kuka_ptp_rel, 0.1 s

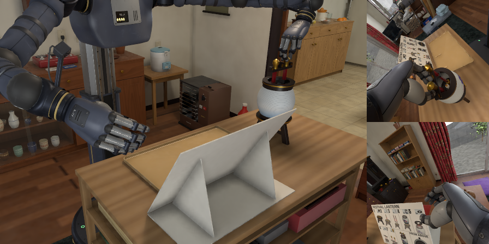R joints 37 52 -22 66 -70 52 -172, 656 -382 325, 18 86 -48, 98 -20 1, 34, tips 15 23 125, 21 71 125, 4 71 125, -12 72 122, -28 74 109. L joints 85 55 -83 54 123 -91 -91, 570 402 329, 0 0 -100, 2 100 0, 22, tips 15 -27 124, 24 -65 125, 7 -64 126, -10 -43 56, -22 -42 51. Torso joints 837. Base. Camera 1157 -756 618, -64 65 -41, 71 70 1

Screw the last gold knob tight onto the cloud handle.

R: PTP_REL {A1 0.21, A2 0.01, A3 -0.04, A4 -0.14, A5 0.00, A6 0.15, A7 0.06}
R: GRIP(34.1)
L: PTP_REL {A1 1.94, A2 4.44, A3 -3.60, A4 7.59, A5 -0.68, A6 9.36, A7 12.08}
L: GRIP(31.9)
L: SET_thumb({thumb_x -0.1, thumb_y -1.1, thumb_z -0.1})
L: SET_ring({ring_x 0.0, ring_y -1.0, ring_z 2.0})
SET_torso({t1 -1.6})
